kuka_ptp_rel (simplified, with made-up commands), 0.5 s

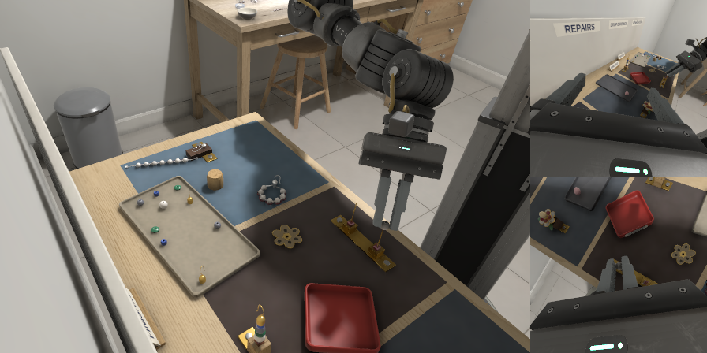R joints 8 31 -60 119 7 -66 -143, 402 -113 81, 56 25 -79, 41 -91 0, 13. L joints 67 46 -118 64 28 51 -107, 605 259 214, 24 -94 -24, -97 -23 -7, 110. Torso joints 945. Base. Camera 842 -10 507, -61 -46 -65, -63 77 4

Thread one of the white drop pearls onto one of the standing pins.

R: PTP_REL {A1 -0.12, A2 -0.15, A3 -0.81, A4 -1.51, A5 1.43, A6 1.48, A7 -0.81}
R: GRIP(0.0)
